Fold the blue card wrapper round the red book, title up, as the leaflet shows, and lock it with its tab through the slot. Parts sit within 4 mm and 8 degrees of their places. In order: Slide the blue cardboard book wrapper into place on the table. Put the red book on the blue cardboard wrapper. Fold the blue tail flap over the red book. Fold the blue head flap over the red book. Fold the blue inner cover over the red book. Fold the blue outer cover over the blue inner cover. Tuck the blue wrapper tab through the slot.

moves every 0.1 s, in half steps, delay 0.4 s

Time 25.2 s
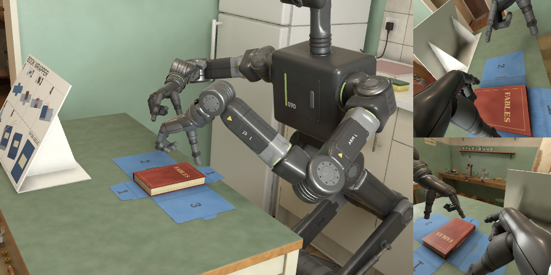C521 R476620594518577439431466437071t515488623i515606624m506543575r490540566l479539560e495609715 L485627550495599512588510453073t517513623i516394624m506455578r489459574l478461574e570624512

Lr500500498
Lr500500498
Rt500506502i500493502 Lt500493502i500501501r500500498
R499496492502500500500t500511501i500487502 L504498497502498500500t500487502i500507502
R494496483506500501500t500515501i500484498 L507500495502496500500t500485500i500511501
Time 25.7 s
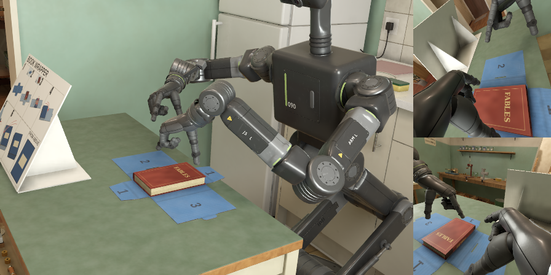C521 R476620594518577439431466437071t515488623i515606624m506543575r490540566l479539560e495609715 L485627550495599512587510453072t515513623i515394624m507456574r490460568l479461560e570624512

R485496466514498502500t500511499i500488495 L507500495504492499500t500487496i500514499
R481498450523496503500t500509494i500490488 L507502495506488501500t500490491i500512495
R477500432529494502500t500510488i501489485 L505502495510482501500t500488484i499512487
R475504421533492504500t501510484i502490488 L505506493510478503500t500490486i500512484
R472506413537490507500t501509487i501497494 L505506495512476502500t500490491i501510488
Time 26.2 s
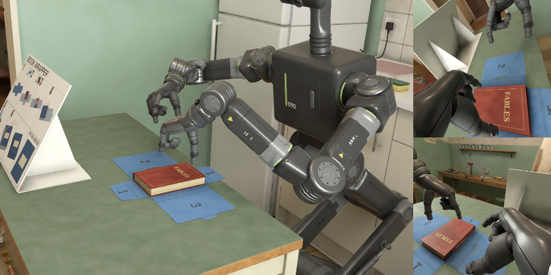C521 R474620591518579442431468435048t515503624i515588623m506543575r490540566l479539560e491612710 L486628549495599513589511455050t515496623i516407625m507456574r490460567l479461560e571625512

R470508409540488509500i500498498 L505508495512476502500t500496497i501503495
R469512407538488511500i500497500 L508510497513474504500t501497499i501502499
R469516407538486511500t500502500i500499500e478460366 L508512499513474504500t500500499i500502499r500500499l500500499
R469520407536486511500t500506499i501495499m500500498r500500499l500500499 L508514501513472506500t500495499i501507498m500500498r500500498l500500498
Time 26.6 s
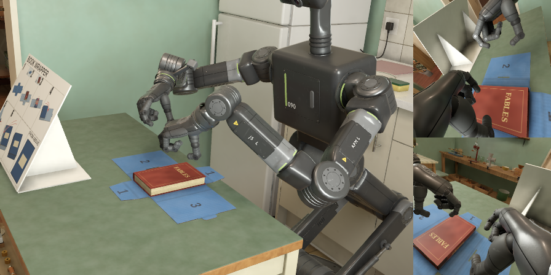C521 R469622577519590461435482426029t516515609i517576608m506543575r490540566l479539560e480614686 L486629549491598519594514468028t516483607i516423609m507456574r490460567l479461560e574628511

R467524408536486513500t500502500i500499500m500500499r501500500l500501500 L506514503513470506500t500499500i500501500m499500500r500500499l500501500
R470530413532486514500t501504499i501494499m500500498r500500499l500500499 L506516503513468508500t500496499i500504499m500500499r500500499l500500499
R469532421528486512500t500499500i499501500m500500501r500500501l500500501 L507518505513468508500t501501500i500498501m500500501r500500501l500500501
R471534435520488511500i500502500 L507518507513470508500
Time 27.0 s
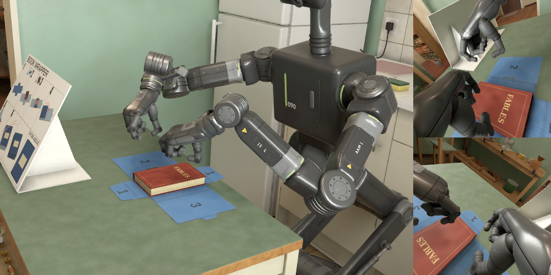C521 R462625560516598488444499417024t516519607i517574607m506543574r490540566l479539559e475607659 L487631548485595526597519487024t516480606i517427607m507456574r490460566l479461559e579634512

R473536449513492508500 L505518509511472509500t500502501
R477538465 L505518509510474511500
R481540476501502504500 L506518511509476509500e523532521
R482544486497506504500 L506518511507478507500
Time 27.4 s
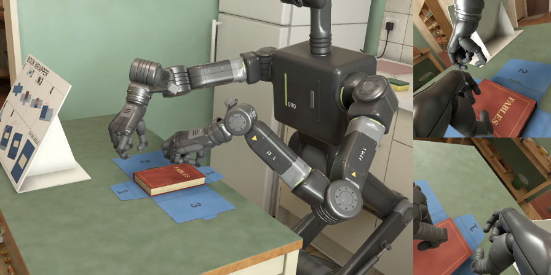C521 R456632545509599509452512413021t516521606i517572607m506543574r490540566l478539560e479601636 L487635549474592530597524510021t517478606i517428607m506456574r490460566l478461559e585641515

R482542488495508505500 L503514510505482507500
R484538488493508505500 L505510509505486505500
R488534489493508505500 L507506507503490504500
R491526493492508503500
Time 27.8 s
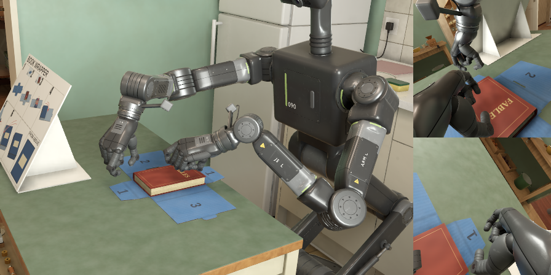C521 R451640539506599512451513414023t516521606i517574607m506543574r490540566l478539560e482602629 L488639551464588530592528527023t516479607i517427608m506456574r490460566l478461560e589648519

R494518497494506503500 L504500503500498502500
R496508499 L502500502
hold
hold
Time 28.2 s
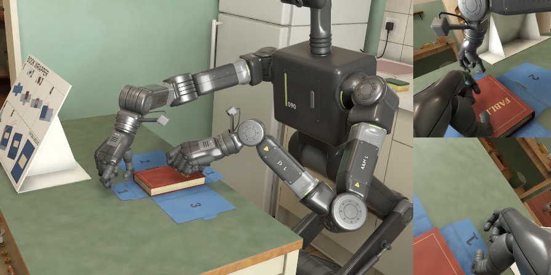C521 R448647537504600507447508416023t516521606i517574607m506543574r490540566l478539560e483606628 L488640552459586529589531535023t516479607i517427608m506456574r490460566l478461560e591651523

hold
hold
hold
L500498502
hold
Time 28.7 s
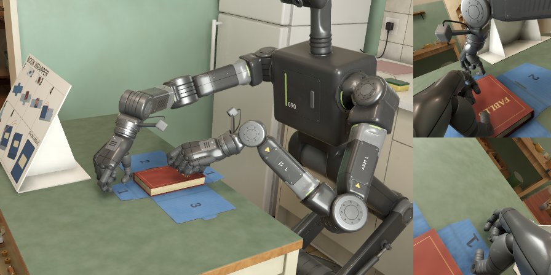C521 R448648536504600506445507417023t516521606i517574607m506543574r490540566l478539560e483607628 L488641552458586530588531535023t516479607i517427608m506456574r490460566l478461560e592651523

hold
R502504502 L501500504
R502512502498502500500 L501504504
R503516504 L501510504
R503514506498500502500 L500512502498500500500
R507508505498500502500 L500508502
R509504507 L502508502
R511502509
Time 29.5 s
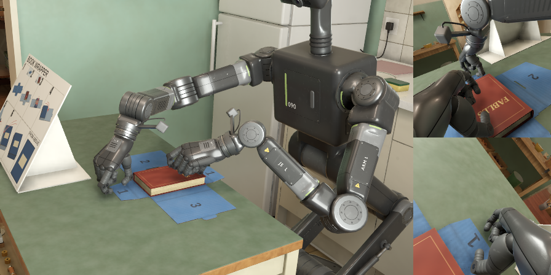C521 R448650536504600505445506417023t516521606i517574607m506543574r490540566l478539560e483608629 L488642552458586530588531535023t516479607i517427608m506456574r490460566l478461560e592652523

R511500509 Lt499501500
R509498507i499500501 Lt499502500
R507496505502500498500
R504492503504500497500i500499501e497486496
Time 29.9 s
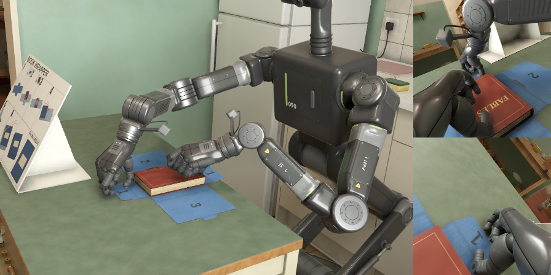C521 R449651537502600504445505417023t516521606i517574607m506543574r490540566l478539560e483610631 L488642552458586529588531535022t517478606i517427608m506456574r490460566l478461560e592652523

R504484501505500495500i500498501 Lt498502500
R504478501511498492500i500497500
R504472501515498490500t501499501
R506470503517500490500i501496499
